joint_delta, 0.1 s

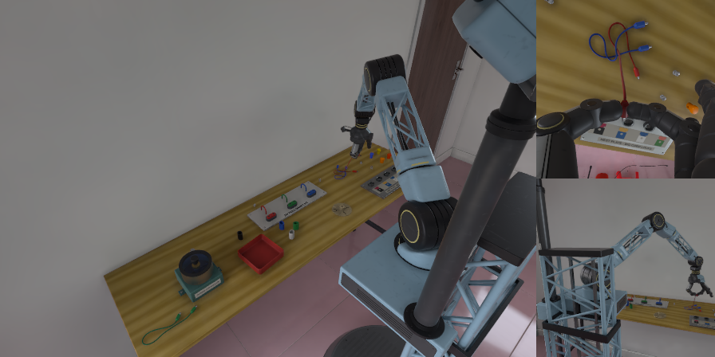R joints 29 52 -15 82 14 41 24, 690 -513 149, 7 -9 -99, 31 -94 11, 4, tips 0 -16 157, 30 100 174, 0 12 160, -30 100 174. Torso joints 587. Base. Camera -171 717 1051, 65 -48 -59, -62 -79 -5

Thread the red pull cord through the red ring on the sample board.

R482476461469521582606496t500503498i500500500m500496498r500501500 B500500500
